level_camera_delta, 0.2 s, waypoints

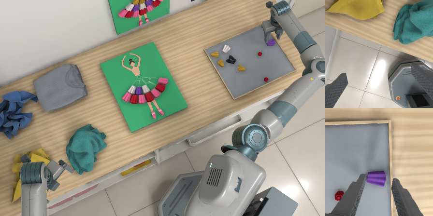R 547 1630 967, 13 99 3, 96 -14 25, 52. L -412 1375 186, 0 100 0, 59 0 81, 128. Base. Camera 2479, -1 94 34, 100 1 0

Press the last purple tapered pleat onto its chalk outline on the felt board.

R498500498 L500500500500500500500 B500500500
